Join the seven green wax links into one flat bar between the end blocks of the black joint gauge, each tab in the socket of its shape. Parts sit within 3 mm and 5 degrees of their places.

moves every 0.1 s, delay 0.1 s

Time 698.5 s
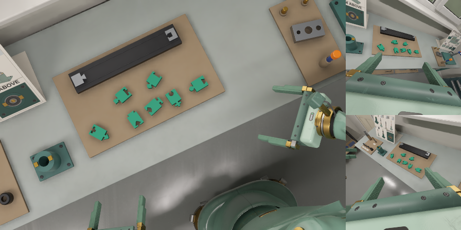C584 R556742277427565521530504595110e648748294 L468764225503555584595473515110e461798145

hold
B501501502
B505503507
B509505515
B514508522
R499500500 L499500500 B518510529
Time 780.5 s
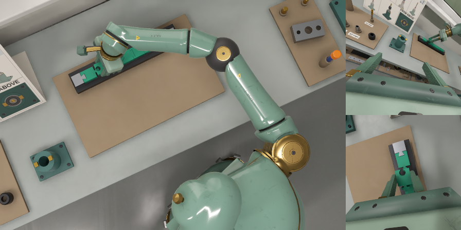C584 R441826324464591482456500590037e533774320 L424786196472555579584473548110e447820118

R499504501500498500500
hold
hold
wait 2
R500499500
hold
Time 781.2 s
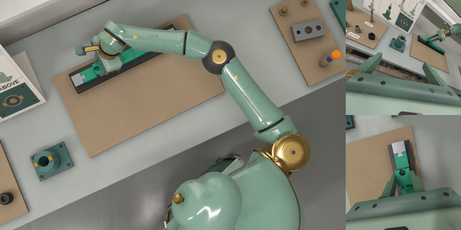C584 R441827324464591481455501589037e532775319 L424786196472555579584473548110e447820118

hold
hold
R499502500
R498504500
R498505499501501501500
R499504499
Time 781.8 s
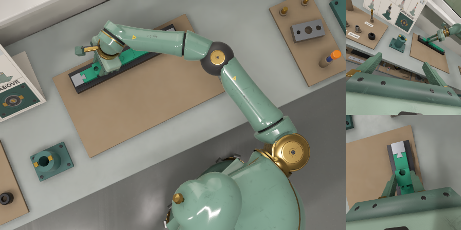C584 R440829324464591482455500589037e531776319 L424786196472555579584473548110e447820118

R500503500
R501504500
R501504500
R500503500
R500501500
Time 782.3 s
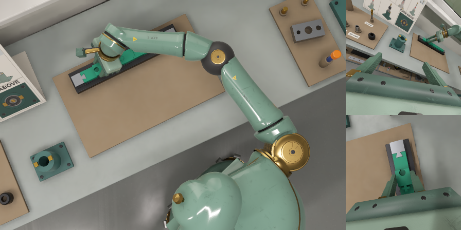C584 R440831324463591482456499590037e531777319 L424786196472555579584473548110e447820118

hold
hold
R501502500
R501505500500499500500
R500507500
R500505499
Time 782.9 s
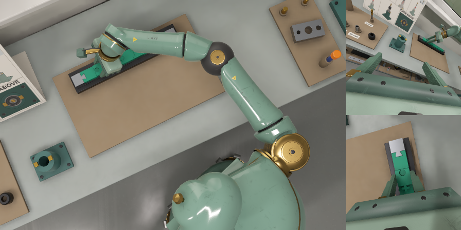C584 R440833324463591482455499589037e531779319 L424786196472555579584473548110e447820118

hold
hold
hold
R500501500500500499516
hold
R500500500500500500500
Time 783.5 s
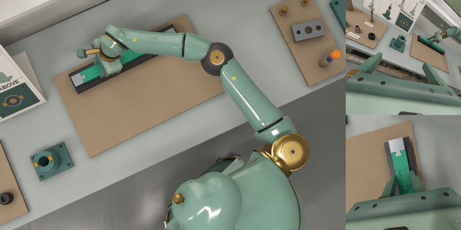C584 R440834324464591482455500589053e531779319 L424786196472555579584473548110e447820118

hold
R501499499
hold
hold
hold
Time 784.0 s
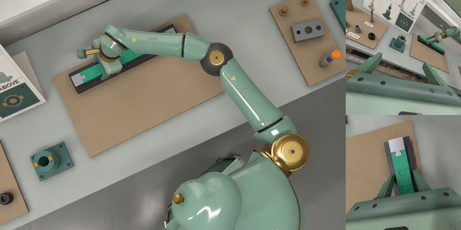C584 R440834324464591482455500589053e531779319 L424786196472555579584473548110e447820118

R501492500
R501483500
R505472500
R511466500500500500538
R521464500
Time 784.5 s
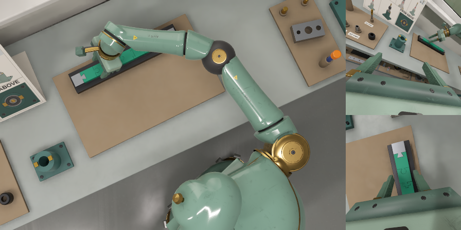C584 R441826324463591482455500589053e532775319 L424786196472555579584473548110e447820118

R529467499
R533469499
R534469499
R534469499
R532470499
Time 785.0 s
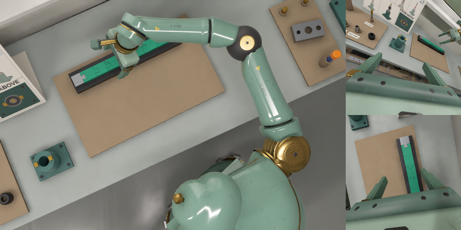C584 R457809324463591482455499589091e547765326 L424786196472555579584473548110e447820118

R526477499
R518484499
R509492500
R504496500
R501499500
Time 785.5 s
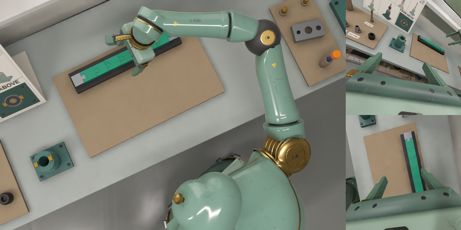C584 R467800324464591482455500589091e559759328 L424786196472555579584473548110e447820118

hold
hold
hold
hold
hold
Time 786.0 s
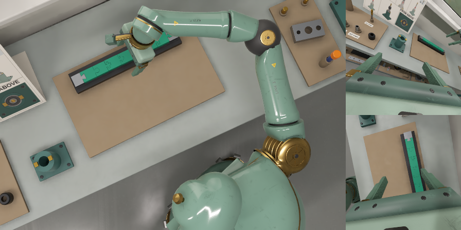C584 R467800324464591482455500589091e558759328 L424786196472555579584473548110e447820118

hold
hold
hold
hold
hold
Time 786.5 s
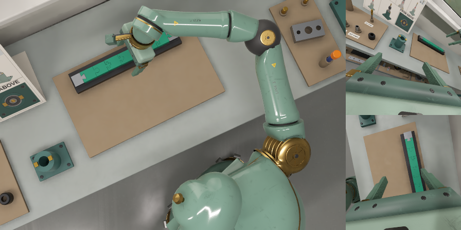C584 R467800324464591482455500589091e558759328 L424786196472555579584473548110e447820118

done
